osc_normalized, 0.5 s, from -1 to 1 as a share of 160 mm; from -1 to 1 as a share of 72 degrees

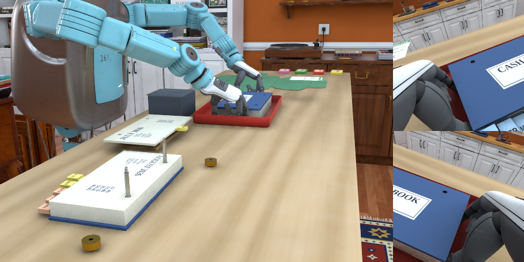R 589 -133 20, 1 45 -89, 100 -5 -2, 41, tips 8 10 123, 12 88 125, 6 43 72. L 592 131 21, 0 -45 -89, -100 -2 1, 41, tips 9 -9 124, 12 -88 125, 6 -43 73. Base. Camera 834 -1271 309, -28 92 -27, 96 29 -2

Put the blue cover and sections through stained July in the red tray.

[0.006, -0.024, -0.010, 0.000, 0.000, 0.000, 0.16, 0.000, 0.000, 0.000, 0.000, 0.000, 0.000, 0.000, 0.000, 0.000, 0.003, 0.021, -0.012, 0.000, 0.000, 0.000, 0.17, 0.000, 0.000, 0.000, 0.000, 0.000, 0.000, 0.000, 0.000, 0.000, 0.000, 0.000, 0.000]
